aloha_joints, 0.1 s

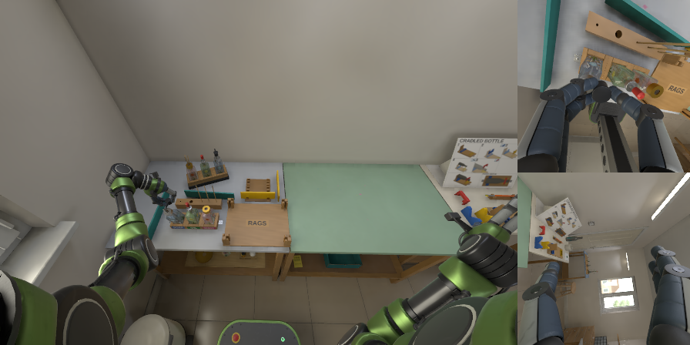R joints 53 -1 141 1 -88 0, 393 -623 510, 61 -79 4, -2 3 100, 126, tips 0 -75 146, 12 74 147, -12 74 147. L joints 32 33 63 50 -106 81, 605 429 203, 7 -15 -99, 24 -96 17, 12, tips 0 13 145, 12 -16 146, -12 -14 146. Torso joints 727. Base. Camera 112 3 970, 66 2 -75, 3 -100 0
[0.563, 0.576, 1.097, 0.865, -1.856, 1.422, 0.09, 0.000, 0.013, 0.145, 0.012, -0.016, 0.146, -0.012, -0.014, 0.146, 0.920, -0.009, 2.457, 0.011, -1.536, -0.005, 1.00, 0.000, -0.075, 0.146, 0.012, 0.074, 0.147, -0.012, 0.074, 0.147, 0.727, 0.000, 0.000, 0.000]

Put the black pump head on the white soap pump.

[0.547, 0.583, 1.054, 0.826, -1.820, 1.423, 0.00, 0.000, 0.002, 0.141, 0.012, -0.005, 0.141, -0.012, -0.007, 0.143, 0.921, -0.010, 2.457, 0.011, -1.536, -0.005, 1.00, 0.000, -0.075, 0.146, 0.012, 0.074, 0.147, -0.012, 0.074, 0.147, 0.727, 0.000, 0.000, 0.000]
